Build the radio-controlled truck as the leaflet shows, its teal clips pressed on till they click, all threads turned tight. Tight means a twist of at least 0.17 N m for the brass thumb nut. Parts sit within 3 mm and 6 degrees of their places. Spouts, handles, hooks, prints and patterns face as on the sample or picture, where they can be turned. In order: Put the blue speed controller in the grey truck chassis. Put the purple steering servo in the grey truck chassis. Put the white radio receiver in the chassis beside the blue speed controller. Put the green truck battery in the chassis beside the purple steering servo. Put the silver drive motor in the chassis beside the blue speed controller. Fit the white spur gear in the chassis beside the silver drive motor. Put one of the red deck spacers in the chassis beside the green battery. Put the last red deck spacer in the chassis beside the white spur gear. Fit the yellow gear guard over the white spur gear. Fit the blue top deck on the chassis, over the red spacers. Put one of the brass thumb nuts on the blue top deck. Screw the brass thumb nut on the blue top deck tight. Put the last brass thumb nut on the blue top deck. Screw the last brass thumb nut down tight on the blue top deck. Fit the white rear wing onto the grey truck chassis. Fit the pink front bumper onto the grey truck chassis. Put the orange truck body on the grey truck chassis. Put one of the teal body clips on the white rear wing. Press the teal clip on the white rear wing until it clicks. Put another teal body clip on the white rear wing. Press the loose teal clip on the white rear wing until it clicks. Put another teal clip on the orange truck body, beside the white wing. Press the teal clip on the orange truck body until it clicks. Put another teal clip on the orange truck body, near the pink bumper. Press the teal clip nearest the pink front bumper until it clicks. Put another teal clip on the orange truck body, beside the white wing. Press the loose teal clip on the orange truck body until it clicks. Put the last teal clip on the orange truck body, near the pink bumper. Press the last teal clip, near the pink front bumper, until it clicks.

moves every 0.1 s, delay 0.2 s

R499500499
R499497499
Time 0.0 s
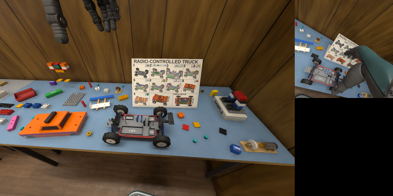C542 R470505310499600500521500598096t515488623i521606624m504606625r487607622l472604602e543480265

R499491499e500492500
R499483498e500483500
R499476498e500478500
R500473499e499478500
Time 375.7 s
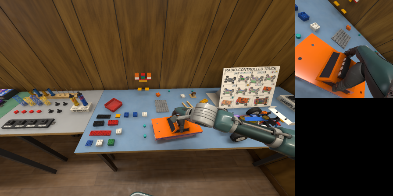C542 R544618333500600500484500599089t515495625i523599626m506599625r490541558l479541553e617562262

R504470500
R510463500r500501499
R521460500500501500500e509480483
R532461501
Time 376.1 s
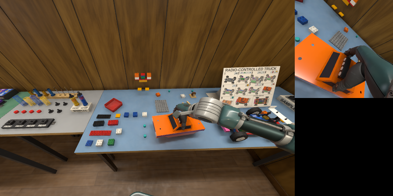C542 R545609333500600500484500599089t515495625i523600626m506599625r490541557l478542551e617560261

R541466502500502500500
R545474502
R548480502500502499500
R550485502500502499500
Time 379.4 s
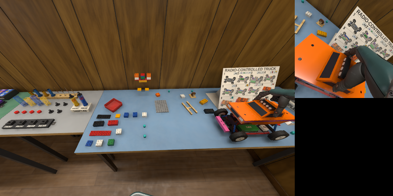C542 R653592339501600501498499600089t514495625i523599626m506599625r490543556l478542551e624556239

R494509498
R495513498500501499500
R496513498
R498512498
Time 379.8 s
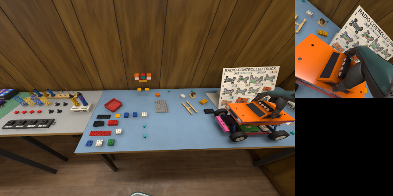C542 R652595338501600501498499600089t514495625i523599626m506599625r490543556l478542551e624557238

R500511499
R501510499
R501508500
R501504499
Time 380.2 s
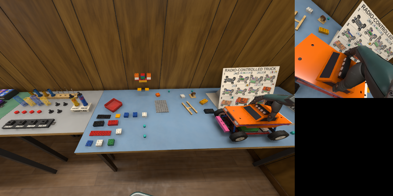C542 R652601338502600501499499600089t514495625i523599626m506599625r490543556l478542551e624558237

hold
hold
hold
R499500499
R499501499
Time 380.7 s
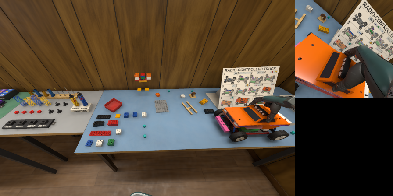C542 R652603338502600501499499600089t514495625i523599626m506599625r490543556l478542551e624559237

R499501499
R498501499
R498503499
R498504499
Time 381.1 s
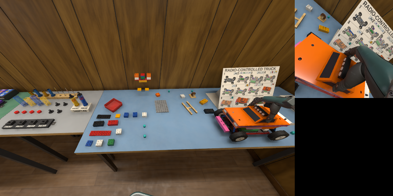C542 R653603338502600501499499600089t514495625i523599626m506599625r490543556l478542551e624559237

R499503499
hold
hold
hold
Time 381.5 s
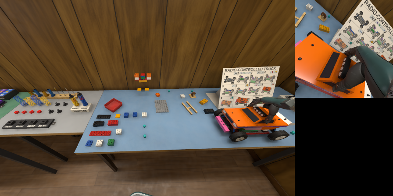C542 R653605338502600501499499600089t514495625i523599626m506599625r490543556l478542551e624559237

R498501499500500499500
R498504499
R499503499500500499500
R499500499
hold
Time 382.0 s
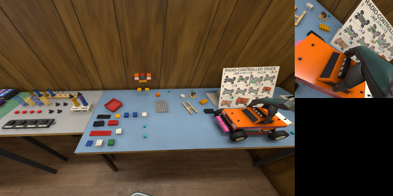C542 R653606338503600501499499600090t514495625i523599626m506599625r490543556l478542551e624560237

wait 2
Rt501513502i500496501m500490501
Rt500504501i500499500m500497500
Rt500499500i500501500m500501500
Rt500499500i500501500m500501500
Rt500499500i500502500m500502500
Rt500499500i500502500m500502500
Rt500498499i500502499m500503500
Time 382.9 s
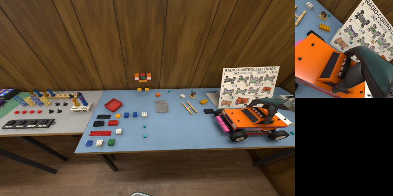C542 R653606338503600501499499600093t514492624i524601626m506600625r490543556l478542551e624560237

Rt500498499m500503500
Rm500504500r500499502l500499501
Ri500501500r500498506l501497503
Rt501499500i500501500r500499504l501498505
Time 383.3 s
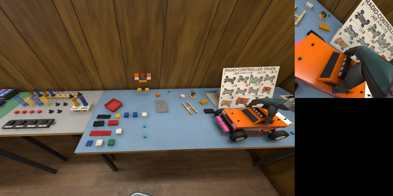C542 R653607338503600501499499600096t514490623i524603625m506603625r490543556l478542551e624560237

Rt501499500i500501500r500497504
Rr500499505l500500502
Rl500500503
hold
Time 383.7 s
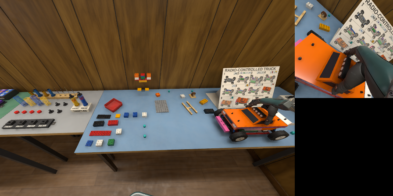C542 R653607338503600501499499600096t515489623i524605625m506606625r490540561l479539555e624560237

Rr500500502l500500503
Rr500500501
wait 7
R498498499
R498494499
R499489499
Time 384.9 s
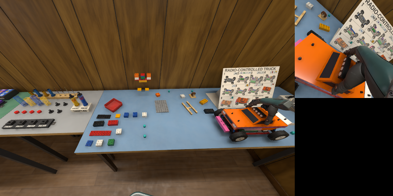C542 R653607338503600501499499600096t515489623i524605625m506606625r490540566l478539559e624560237

R499487499
R499489499
R498493499
hold
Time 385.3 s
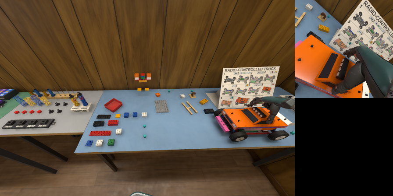C542 R653603338503600501499499600096t515489623i524605625m506606625r490540566l478539559e624559237

hold
R499499499
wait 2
R498490499t500510501i500495501m500494500
R497482499t500515501i500489501m500489500
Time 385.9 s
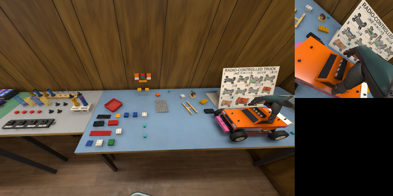C542 R653602338503600501499499600096t515489623i524605625m506606625r490540566l478539559e624559237

R488479499500497500500t500515501i500488500m500488500
R477485498500494500500t500512500i500490499m500488500
R462494496500490500500t500513500i500490500m500488500
R450505495500487500500t500514500i500488500m500488500
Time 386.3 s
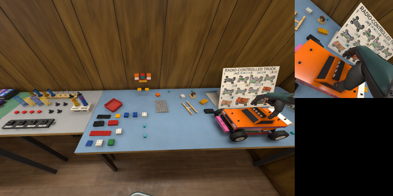C542 R651597338503600501497499600078t515502624i524594626m506596625r490540566l478539559e624558237

R443511494500485500500t500513500i500487500m500488500e502499489
R442512494500485501500t500510500i500488500m500488500
R442511495500485501500t500508500i500488500m500488500
R443512495500485501500t500500499i500499500m500499500
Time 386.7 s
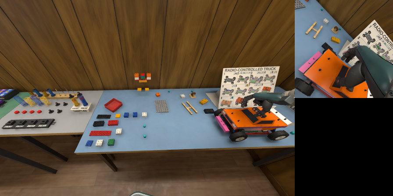C542 R633597337503600501480499598048t515518625i524580625m506581625r490540566l478539559e625558232

R443512495500485501500t501507498i500496499m500497499r500501499l501500499
R442512494500485501500t500502500i500497500m500496500r500500501l501500501
R442512494500485501500t500504500i500496500m500496500r499500500l501500500
R443512494500485501500t500508498i499494499m500494498r500500497l500500498
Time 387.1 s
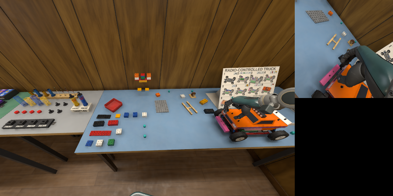C542 R610602335502600502460499591034t515524624i524572625m506573625r490540566l479539559e625559231

R443512494500485501500t500499500i500499500m500499500r500501500l500500501
R442511494500485501500t500504499i500497499m500497499r500500499l500500499e498503516
R443511493500486501500t500495502i501502501m500501502r500500502l500500502
R443511494500486501500t500497501m500501501
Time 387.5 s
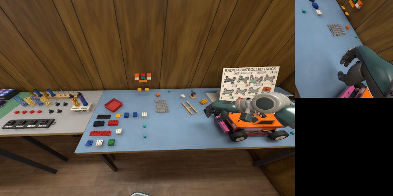C542 R586608333501600502441499581021t515531623i523566625m506567624r490540564l479539558e625561235

R443512494500485501500i500502501
R443512494500485501500
R443512493500485501500
R443512493500485501500e488509532
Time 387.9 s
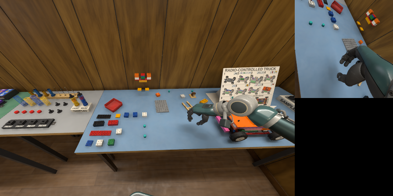C542 R562613331500600502425498566026t515527624i524568626m506568626r490540566l479539560e623563245

R443511494500485501500e486508534
R443511494500485501500
R444512493500486500500
R444512493500486500500
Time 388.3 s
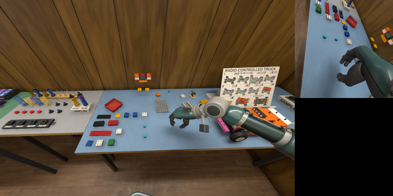C542 R539618328498600502413498549027t515526624i524568626m506568626r490540566l479539560e618568258

R444512494500485501500
R445512494500485501500e470512536
R449514494500487501500e470511532
R456515495500489501500
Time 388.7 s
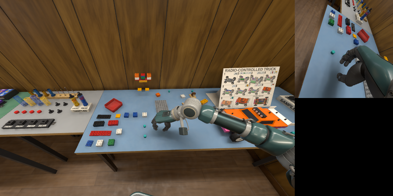C542 R516623326498600501404497529027t515526624i524568626m506568626r490540566l479539560e608573274

R471517496500492500500
R484516496501496500500
R494510497
hold
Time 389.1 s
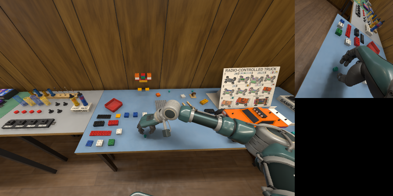C542 R498630324497600500401497513027t515526624i524568626m506568626r490540566l479539560e596578285

R499500500500500500500
hold
hold
hold
